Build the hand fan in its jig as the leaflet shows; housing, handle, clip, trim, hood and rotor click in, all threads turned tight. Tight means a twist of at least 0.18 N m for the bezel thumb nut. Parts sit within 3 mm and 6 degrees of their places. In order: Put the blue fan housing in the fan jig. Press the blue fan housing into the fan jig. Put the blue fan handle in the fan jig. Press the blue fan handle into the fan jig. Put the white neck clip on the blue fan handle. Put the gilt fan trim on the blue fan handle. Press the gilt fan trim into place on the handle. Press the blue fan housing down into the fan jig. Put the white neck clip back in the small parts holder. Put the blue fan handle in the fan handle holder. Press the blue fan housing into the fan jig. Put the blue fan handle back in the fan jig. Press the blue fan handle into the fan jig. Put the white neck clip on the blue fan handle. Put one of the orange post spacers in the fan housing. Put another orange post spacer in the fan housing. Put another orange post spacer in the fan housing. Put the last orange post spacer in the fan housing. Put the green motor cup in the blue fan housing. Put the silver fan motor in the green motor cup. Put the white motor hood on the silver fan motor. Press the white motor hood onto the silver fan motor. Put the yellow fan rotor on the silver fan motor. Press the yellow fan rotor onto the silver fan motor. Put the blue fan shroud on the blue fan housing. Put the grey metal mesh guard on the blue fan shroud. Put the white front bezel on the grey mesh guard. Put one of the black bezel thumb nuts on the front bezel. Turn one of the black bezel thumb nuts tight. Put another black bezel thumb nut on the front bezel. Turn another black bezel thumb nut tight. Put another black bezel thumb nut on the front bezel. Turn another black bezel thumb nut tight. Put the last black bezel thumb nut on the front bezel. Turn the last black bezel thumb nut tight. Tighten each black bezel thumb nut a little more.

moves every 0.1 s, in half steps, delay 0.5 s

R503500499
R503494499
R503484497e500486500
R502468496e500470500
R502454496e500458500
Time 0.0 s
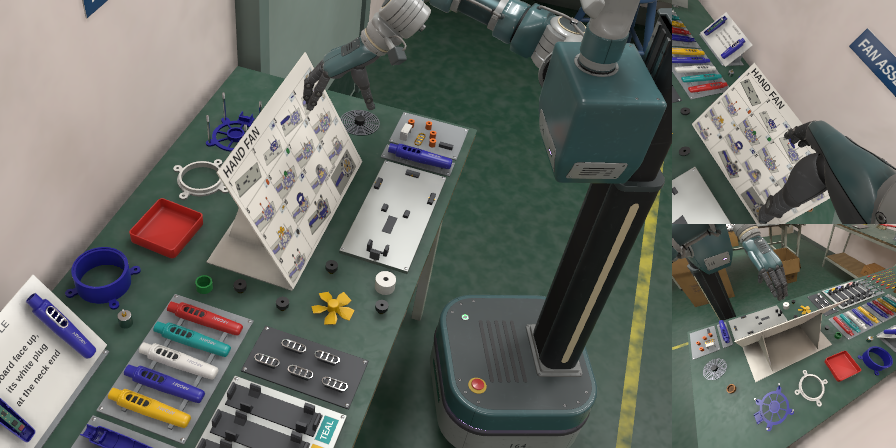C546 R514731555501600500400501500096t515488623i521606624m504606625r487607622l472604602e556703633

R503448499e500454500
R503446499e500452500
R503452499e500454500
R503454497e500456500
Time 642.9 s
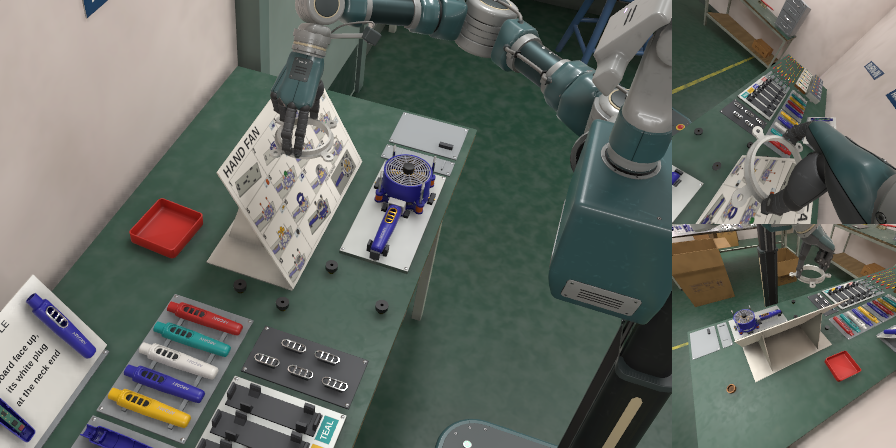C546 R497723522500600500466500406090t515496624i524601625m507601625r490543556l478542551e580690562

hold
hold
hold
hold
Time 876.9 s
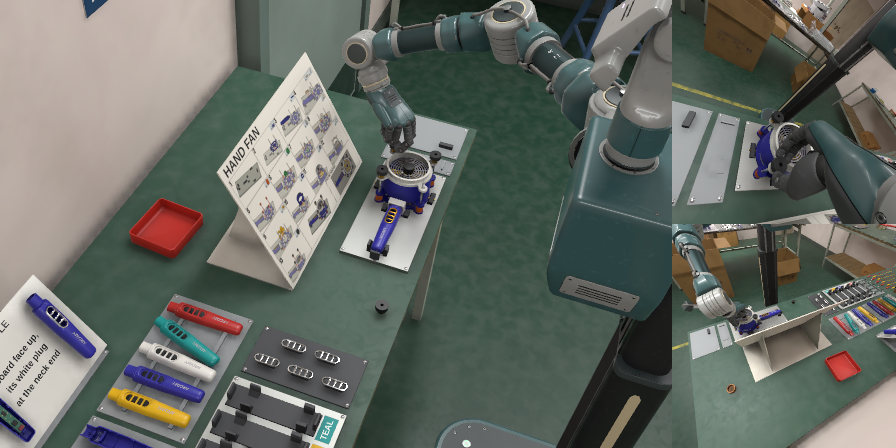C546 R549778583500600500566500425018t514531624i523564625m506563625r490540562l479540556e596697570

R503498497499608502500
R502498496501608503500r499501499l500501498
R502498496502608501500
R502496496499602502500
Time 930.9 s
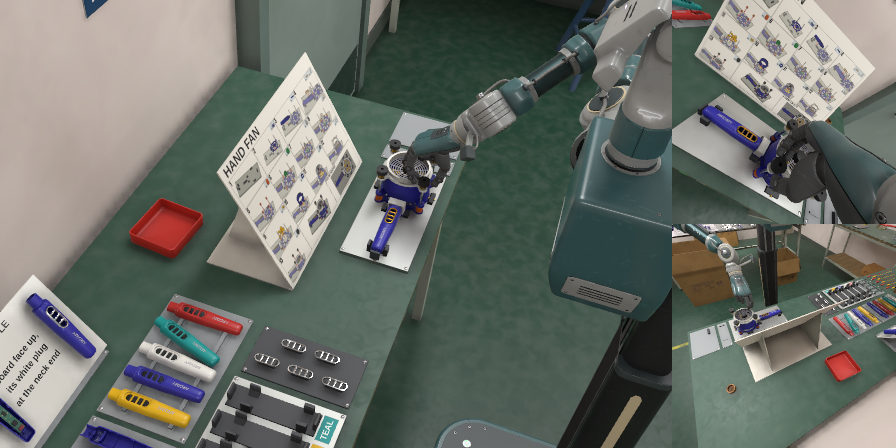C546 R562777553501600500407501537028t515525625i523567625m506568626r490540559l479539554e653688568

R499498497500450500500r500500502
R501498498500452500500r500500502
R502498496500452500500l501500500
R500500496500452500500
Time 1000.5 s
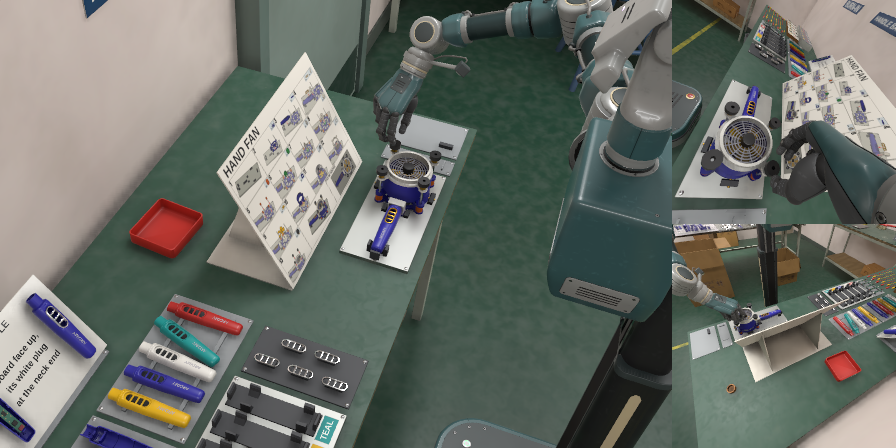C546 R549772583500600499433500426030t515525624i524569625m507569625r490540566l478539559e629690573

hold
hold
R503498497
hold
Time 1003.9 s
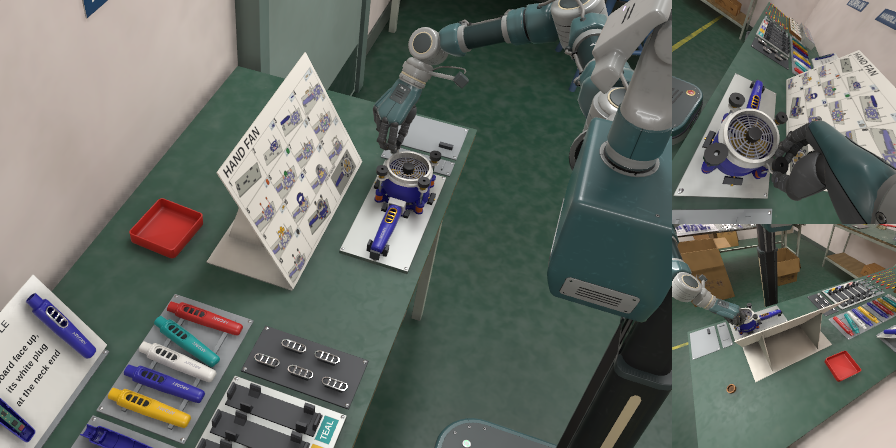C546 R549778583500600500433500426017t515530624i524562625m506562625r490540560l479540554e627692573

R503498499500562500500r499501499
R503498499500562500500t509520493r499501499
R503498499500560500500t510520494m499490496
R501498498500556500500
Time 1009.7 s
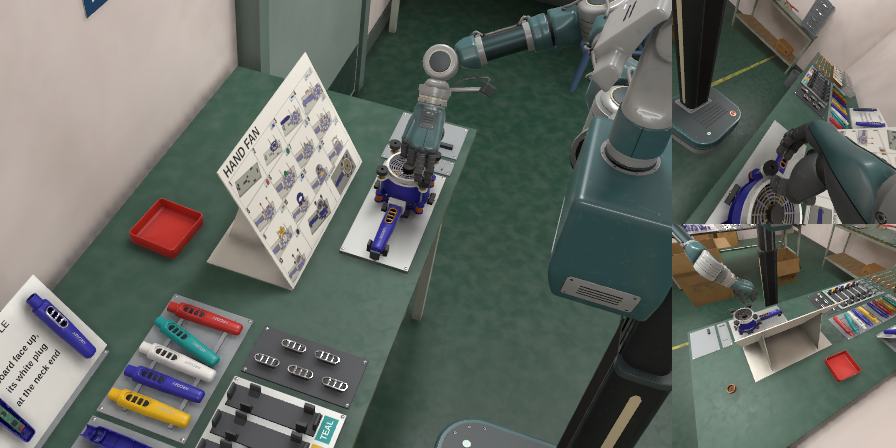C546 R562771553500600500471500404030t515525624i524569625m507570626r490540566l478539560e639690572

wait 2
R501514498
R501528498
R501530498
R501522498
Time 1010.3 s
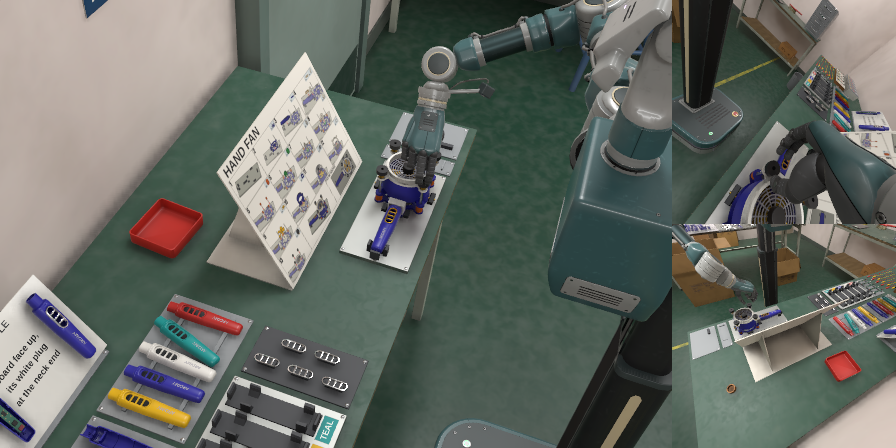C546 R562772552500600500473500404030t515525624i524569625m507570626r490540566l478539560e638690572

R502512496
hold
hold
hold
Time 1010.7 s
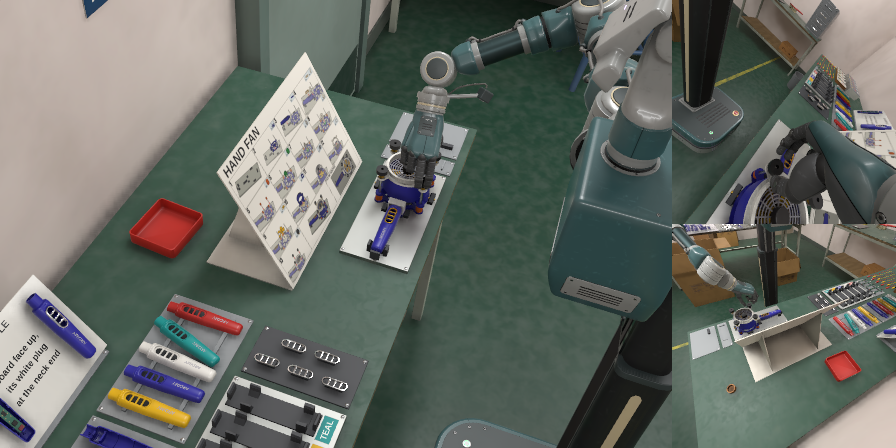C546 R562776552500600500473500404030t515525624i524569625m507570626r490540566l478539560e636690572

Rt501505500i500496500m500494500
R502504496
Ri500496500m500494500
Rt500506500i500496500m500494500
Ri500496500m500494499
R503504497500502500500t500507499i500495500m500499499
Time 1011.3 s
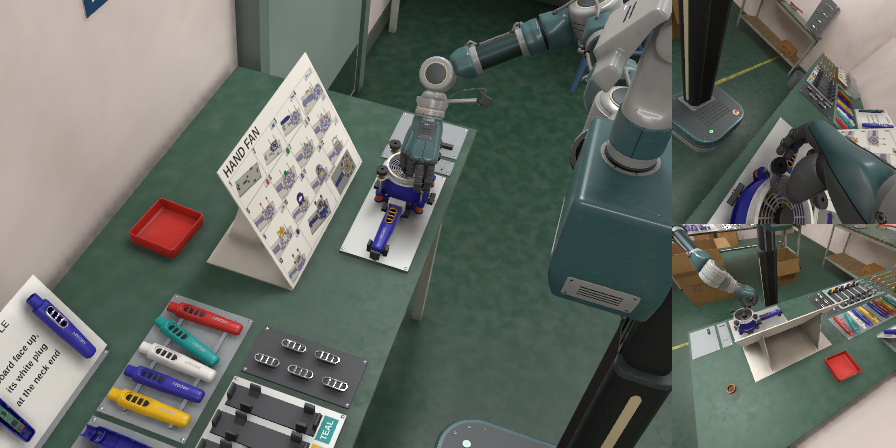C546 R562778552500600500473500404031t515524624i524569625m507570626r490540566l478539560e635691573

R503502497500514500500t500507499i499500500
R503502497498528499500t501506499i499498500m500496499
R503502497498544499500t502513496i499494498m499491497r500501498l500500498
R503502497500554500500t504520494i499490497m499488496r500500497l501500497
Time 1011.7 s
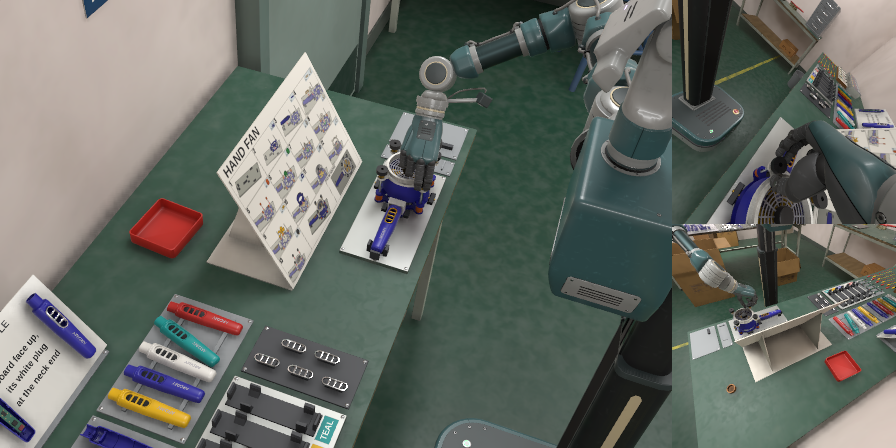C546 R562778553500600501472501404024t515525625i524565625m507563626r490540566l478539560e635691573

R503500497499560502500t506523492i498489496m499487494r500500497
R503500499499562502500i498491497r500500497l501501497
R503500499500564500500t509522493r500500497
R503500499502564501500t510521493r500500497l500500498
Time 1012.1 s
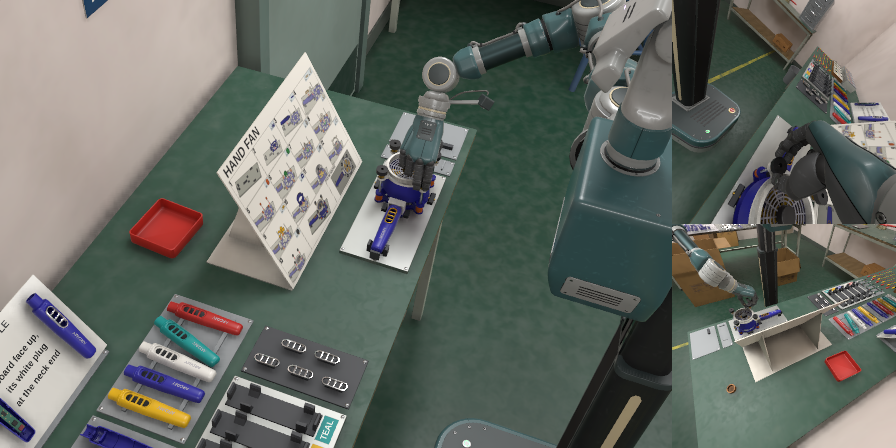C546 R562778552500600501463501407019t513529625i524563626m507562626r490540566l478539560e638691572

R500500500502562501500t512521494m499486494r500500497l500500498e540504482
R500500500502560501500
R502500501500552500500t514520494i497491497r500501497l500501498
R503498497500540500500
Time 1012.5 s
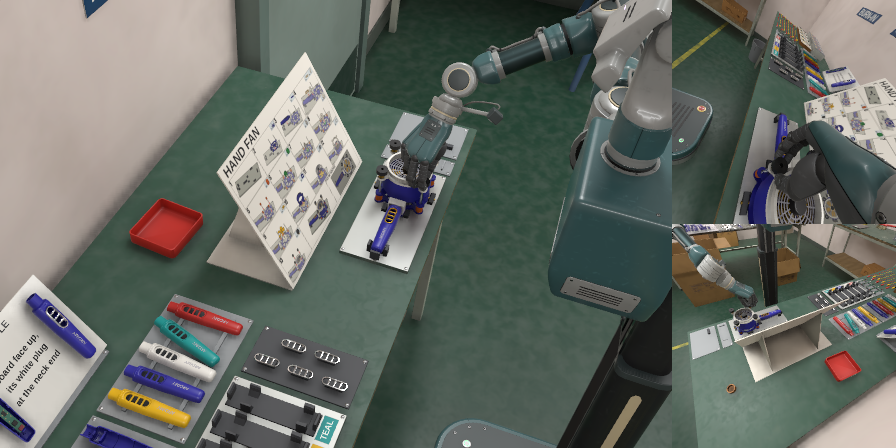C546 R562778552500600500430500428016t510530624i524561625m506562626r490540563l479540556e647691570

R503500497500524500500t515520494m499486494l500501498
hold
Rt517520493i497489496r500501499l500501499
hold
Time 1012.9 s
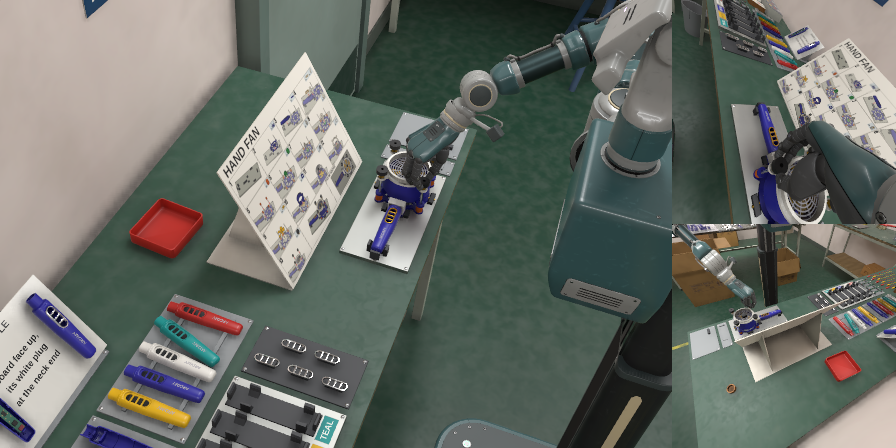C546 R562778553500600501407501464015t509532623i524561625m507561626r490540559l479540554e655691567

Rt513515496i498491497m499491496
Rt505505499i499497499m500497499
Rt500499500i500501500m500501500r500499501l500499500
Ri500501500
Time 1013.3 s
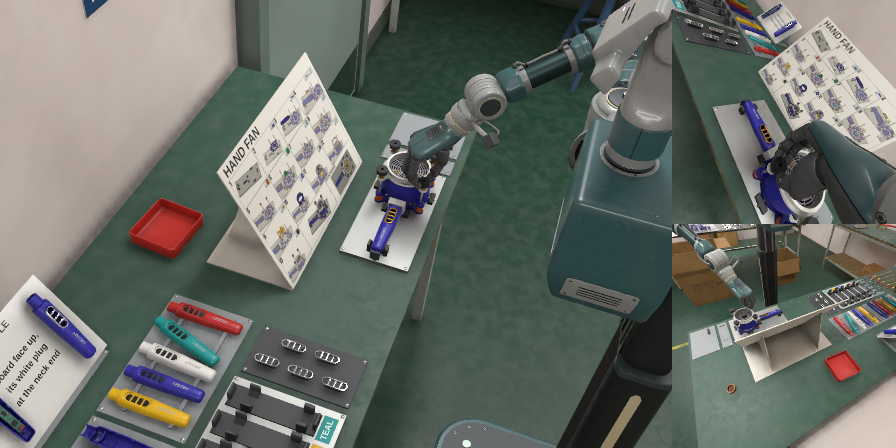C546 R562778553500600500402500482013t508532623i524562625m506560625r490541557l478541551e657691566

Rt501498500i500502500m500501500
Rt501497500i500502500m500502500
Rt502494500i500505499m500506499r500500501l501500501
Rt505495501i499505500m500507499r500500504l501499503
Rt505497501i499503500m500506499
Rt505499501m500502500r500500506l500499505
R499498497i500499500m500499500l500499504
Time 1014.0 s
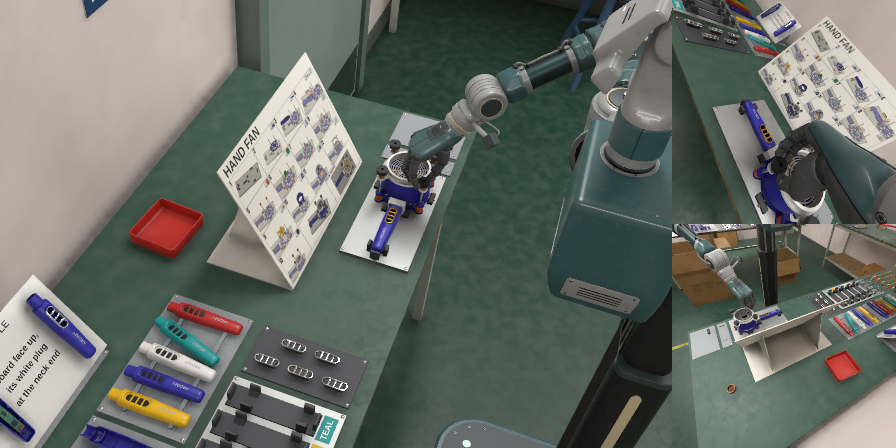C546 R562778553500600500402500482018t507531623i525564625m506563626r491541557l478541551e657691566

Rr499500504l500499504
hold
Rl500500502
Rr500500501
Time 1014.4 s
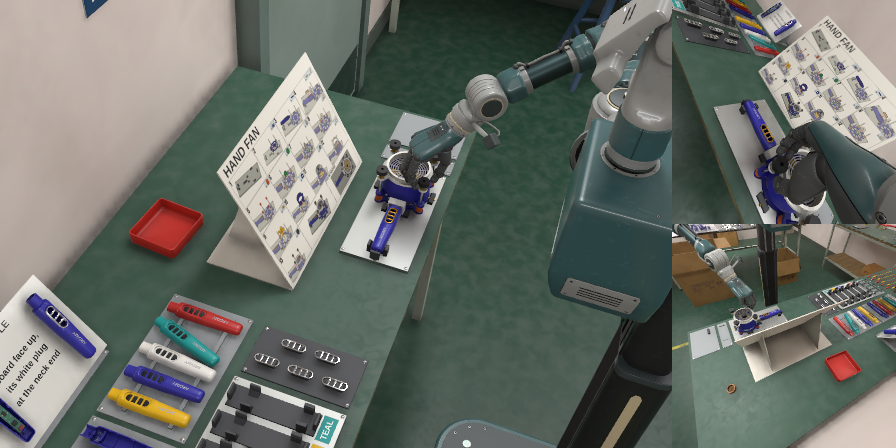C546 R562778553500600500402500483029t512525624i524569625m506569625r491540560l479540554e657691566

hold
hold
hold
R500500496
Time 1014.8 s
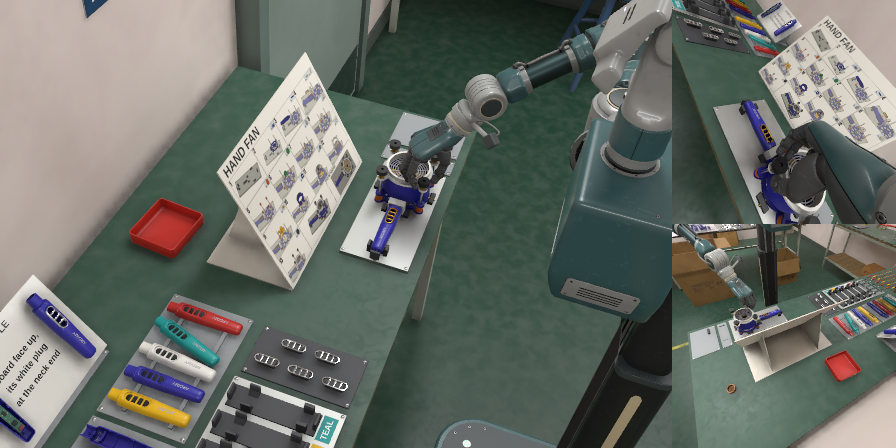C546 R562778553500600500402500482029t514525625i524568625m506569625r490540566l478539559e657691566

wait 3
R499474497t501499500i500501500m500501500
R494448498500504500500
R479432504500512500500
R463436510500522500500
R449460518500530500500
R442490519502534501500
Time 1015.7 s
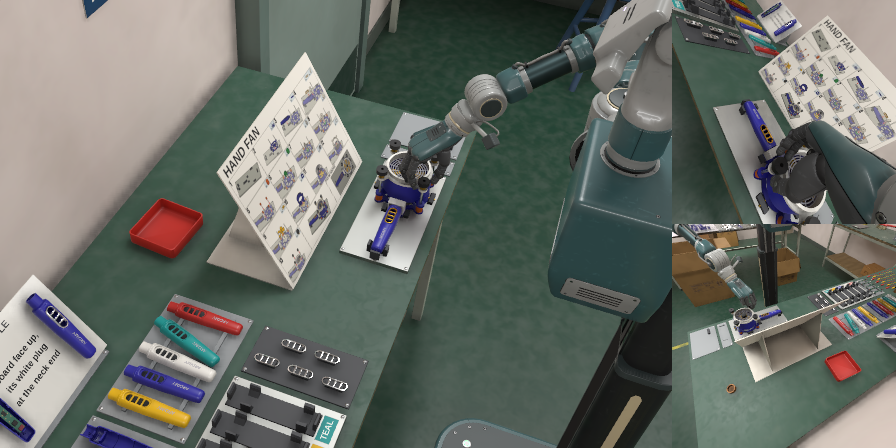C546 R562778552500600500402500482029t514525625i524568625m506569625r490540566l478539560e657691566

R439510520502536501500
R442518519500536500500
R450522516500530500500e438496519
R460524512502524501500e445496516
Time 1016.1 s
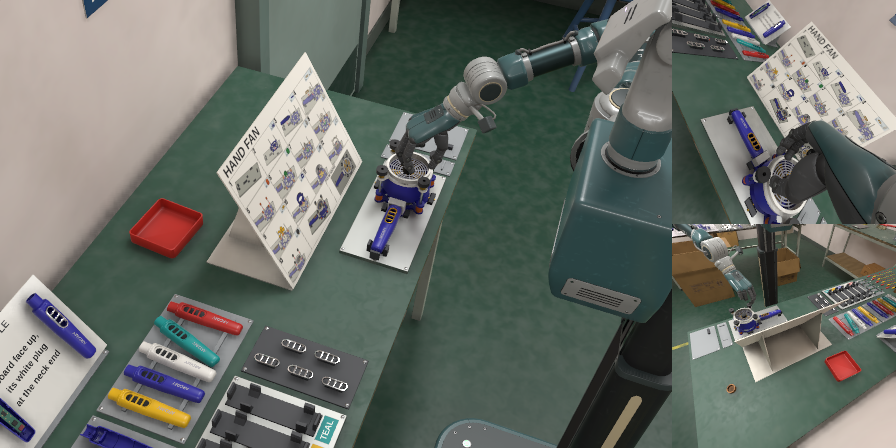C546 R558767554500600500400500491030t515524625i524569625m506569625r490540566l478539560e658691565

R478522506501514503500e464498509
R493518501499506502500
R501510498500502500500
hold
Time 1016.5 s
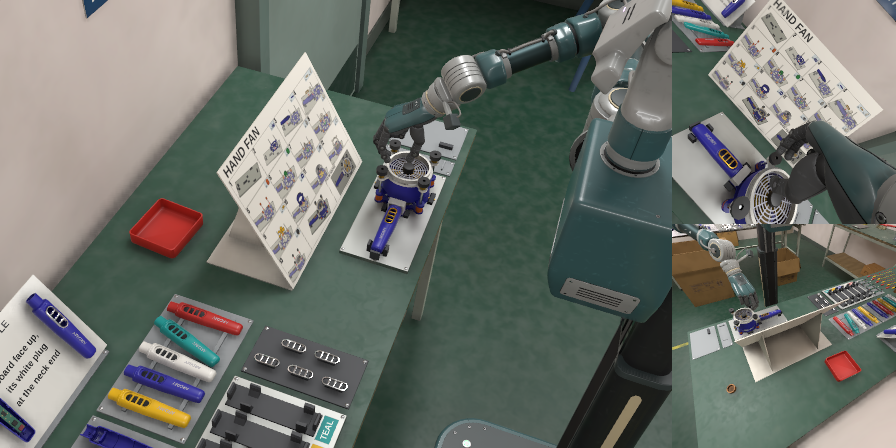C546 R546767559501600500401501515030t515524625i524569625m506569625r490540566l478539560e646691570

hold
hold
hold
R501514498
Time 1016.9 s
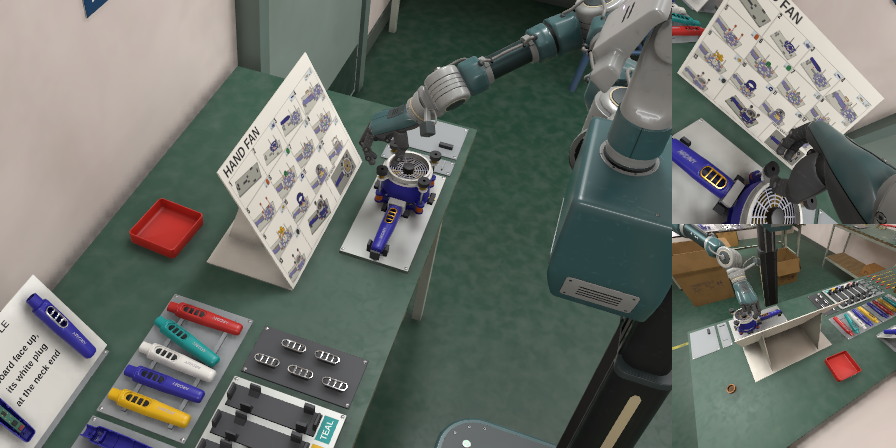C546 R540772561500600500404500526030t515524625i524569625m506569625r490540566l478539560e638690572

R501528498
R502530496
R503522497
R503512497
R501504498
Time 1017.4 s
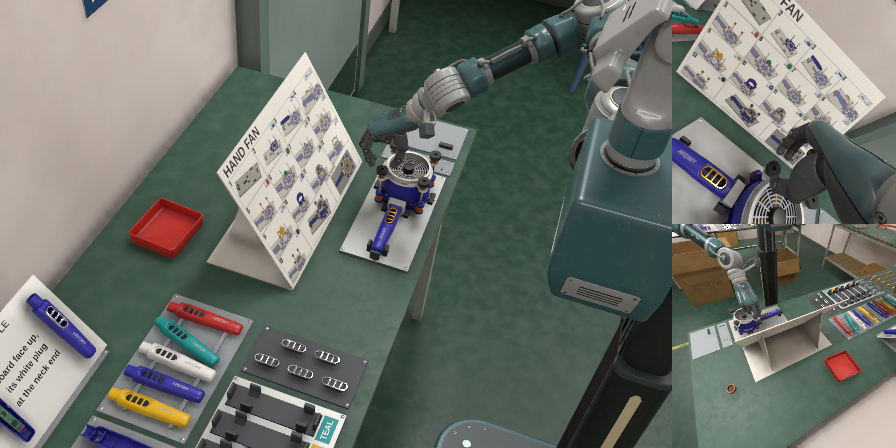C546 R540772561500600500404500527030t515524625i524569625m506569625r490540566l478539560e637691572

hold
hold
Rt500505500i500495500m500496500
hold
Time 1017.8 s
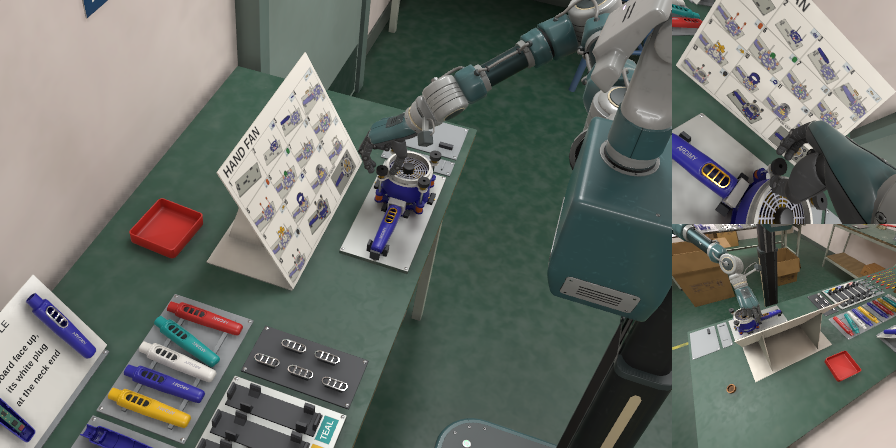C546 R540778561501600500404501527030t515524625i524569625m506569625r490540566l478539560e635692573

Rt500506500i500495500m500496500
R503504499t500506499i500495500m500496500
Rt500506499i500495500m500496500
Rt500506500i499500500m500496501
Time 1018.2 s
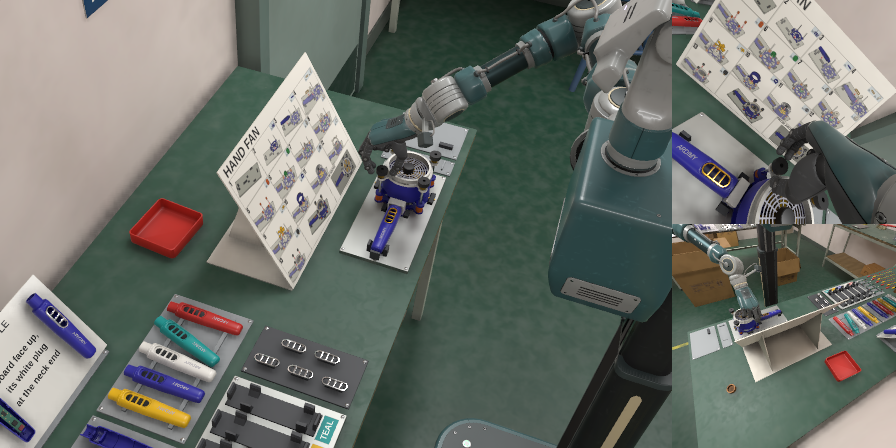C546 R540778561501600500404501527031t515524624i524569625m506569625r490540566l478539560e635692573

Rt501503499i499497499m500499499
Rt501512497i499494498m500496498r500500498l501500498
Rt502519494i499489497m500492496r500500497
Rt502521493i498488496m500491496l501501497
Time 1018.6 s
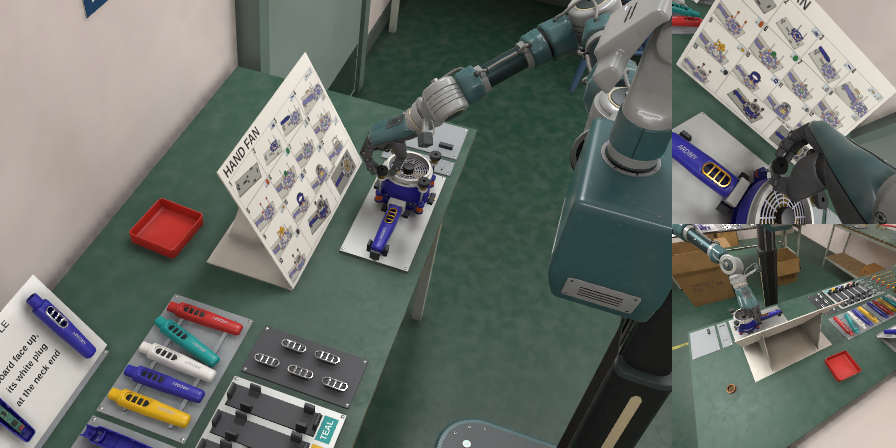C546 R540778561501600500404501527022t515527625i524564625m506565625r490540566l478539560e635692573

Rt503521493i498488496m500491496r500500497
Rr500500497l501500498
Rr500500497l500500498
Rr500500497l500500498
R502502496500508500500
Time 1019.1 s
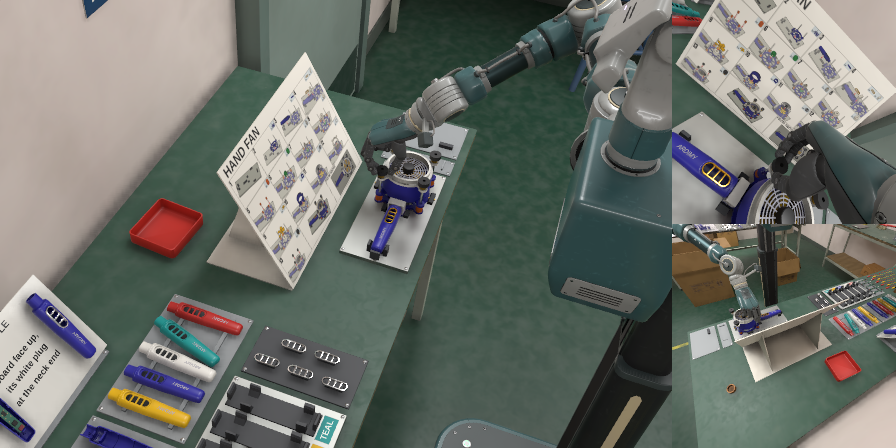C546 R540778561501600500404500527018t514530624i524562625m506562625r490540564l479539557e635692573

R502502496500522500500r500501497l500501498
R502500496502536501500
R501500498502550501500
R501500498500558500500m499490496r500501498l500501498e465502505
R503500499500562500500
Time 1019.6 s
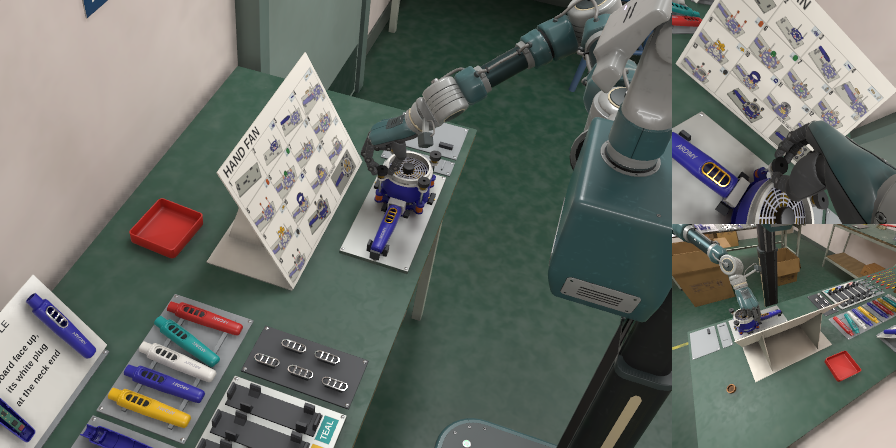C546 R540778561500600500404500527017t515530624i524562625m507562624r490540560l479540555e635692573

R503500499502562501500t508520493i498491497m499488495
R504500500502562501500t510520493r500501499
R504500500500562500500
R504500500500562500500t512520494m498487495
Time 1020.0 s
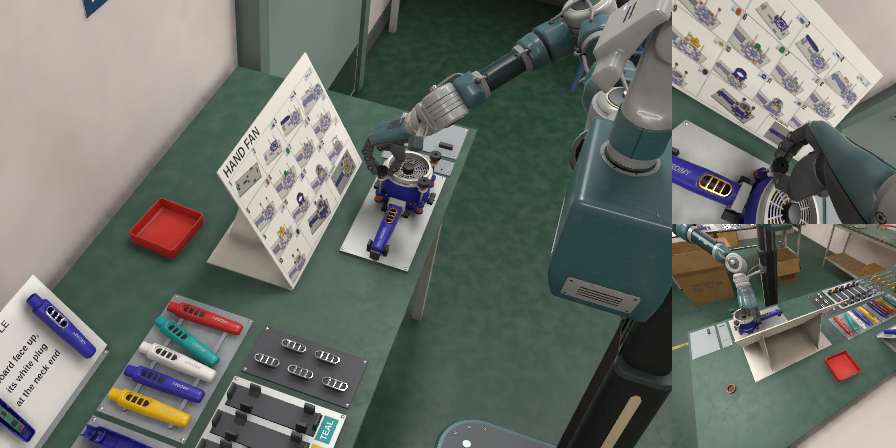C546 R540778561500600500412500548017t512530624i524561625m507563625r490541558l478541553e632693573

R504498500501558498500e445504496
R506500500501548498500t515519494m499486494
R506500502501534498500
hold
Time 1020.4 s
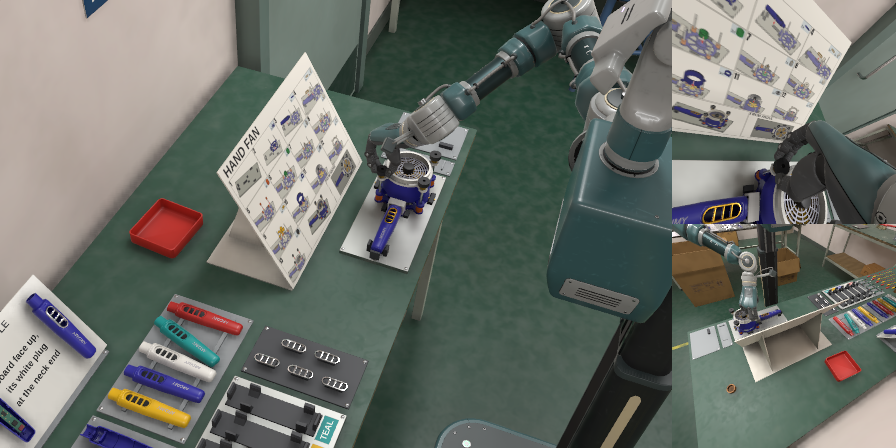C546 R540778560500600500440499580015t509531623i525559625m507564625r490542556l478542551e623694574

Rt506519494i498496499m499483493
hold
hold
Rt503510497i499498499m499491497
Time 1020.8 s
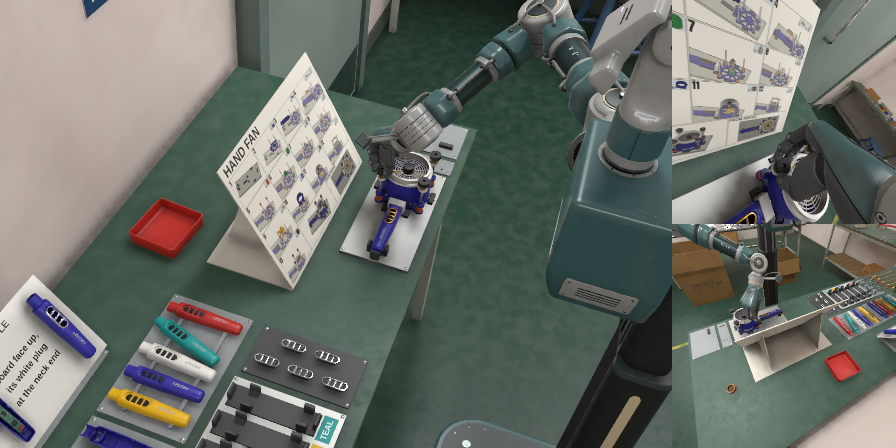C546 R539778560499600500474499597014t510532623i525557624m506566626r490543556l478542551e612695573

Rt500500499i500500499m500499500
Rt500499500i500501500m500501500
Rt501499500i500502500m500501500
Rt501498500i500503500m500502499
Rt501498500i500504500m500502500
Rt499496500i500511501m500504500r500500503l500499503
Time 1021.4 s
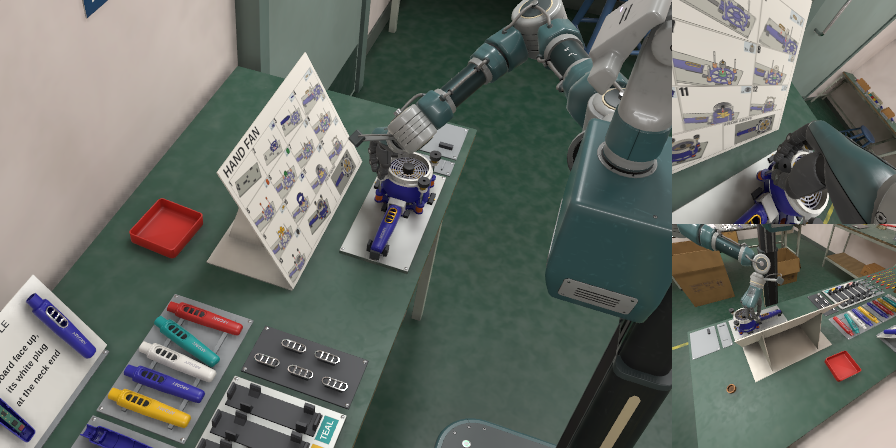C546 R539778560499600501481499598013t516532624i524555624m506566626r490543556l478542551e610696573

Rt499496500i500513501m500502500r500499504
Ri499512501m500500499r500498507l501498506
Ri498504501m500498500
R498498495500492500500t499499501i499499501m500498500r500500504l500500503
R500496496500480500500i499497500r500500502l500500502
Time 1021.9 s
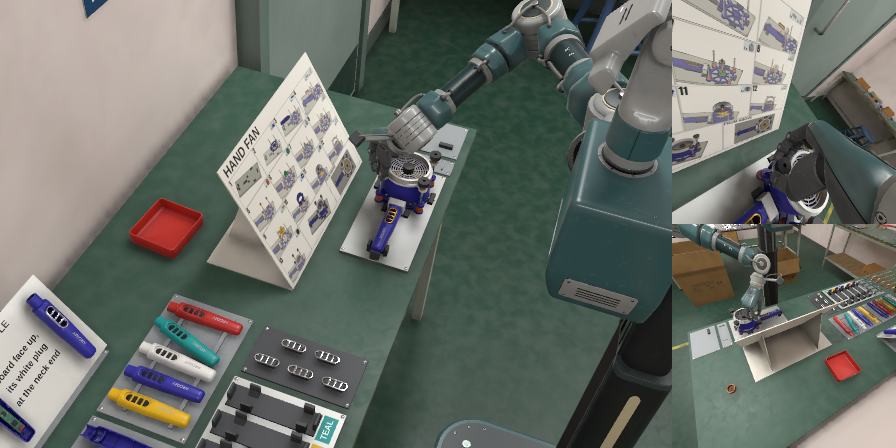C546 R539778560500600501481499598019t517529624i525557624m507569626r490543556l478542551e610696573

R502494496500462500500t499500500r500500502l500500502
R503496499500442500500
R503496499500424500500r500500501
R501498498500412500500
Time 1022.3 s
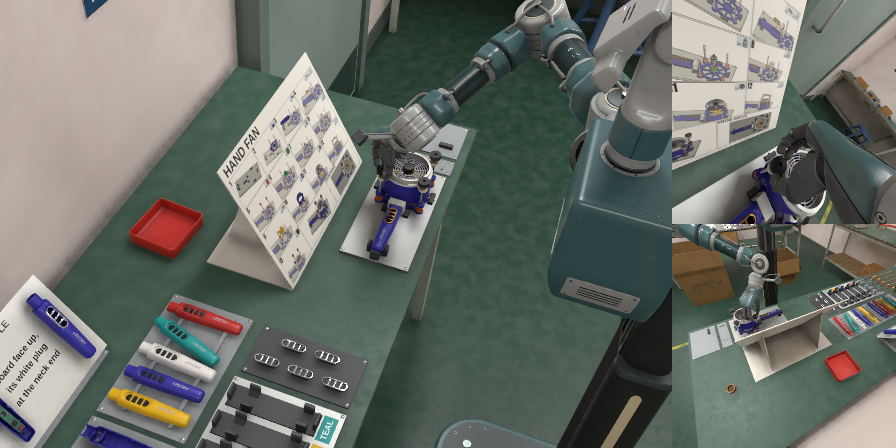C546 R541779561500600501482499598029t516526624i524571625m507569625r490541563l479539557e611696573

R501496498500412500500e572482498
R501496498500416500500
R501498498499430502500
R501500498499450502500
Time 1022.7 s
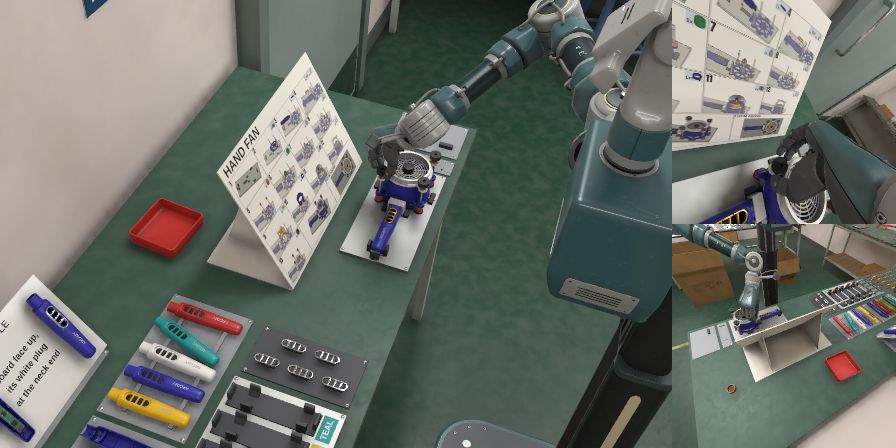C546 R541778561501600500452500588028t515525624i524568625m507569625r490541565l478539559e618695573

R501500498499470502500
R499504497
R501504498
hold
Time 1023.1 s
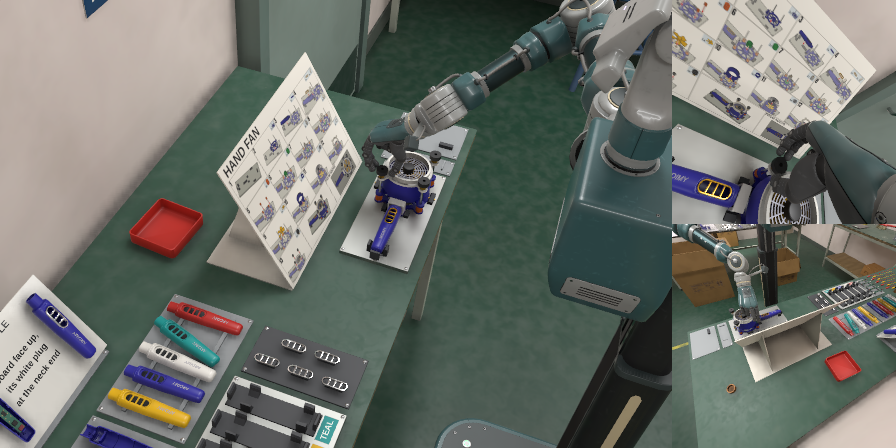C546 R541778561501600501410500544028t515525624i524568625m507569625r490541565l478539559e632692573

hold
R501502498501500498500
hold
Rt501500501
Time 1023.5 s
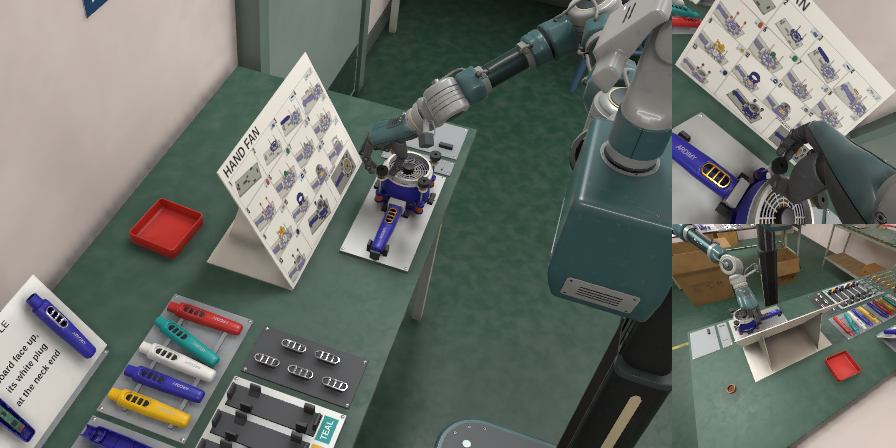C546 R540778561500600500404500527029t515525624i524568625m507569625r490541565l478539559e635692573

hold
hold
hold
Rt500507500i500496500m500495500
hold
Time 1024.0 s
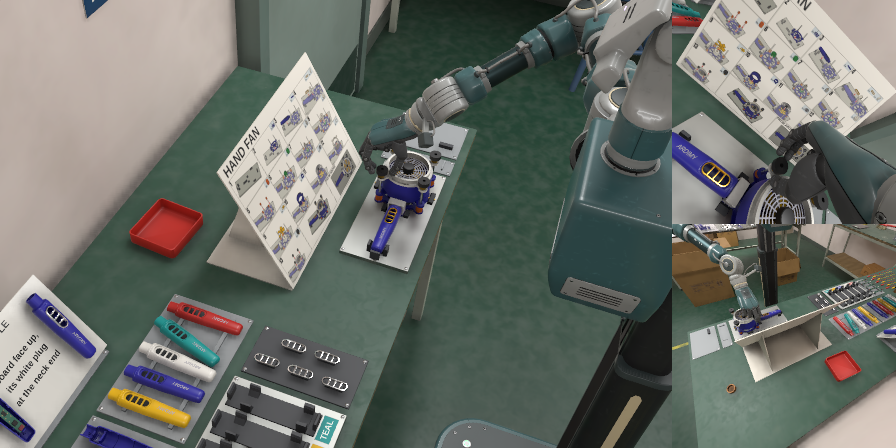C546 R540778561500600500404500526028t515525624i524568625m507569625r490541565l478539559e635691573

R501502498t500507499i500496500m500495500
Rt500503499i500496500m500495500
Ri500495500m500499500
R501502498500504500500t501508499i500499500m500498499
R503502497500516500500t502517495i499496498m499495497r500500498l501500498
R503504497500530500500t502524492i499493497m499491496r500500497
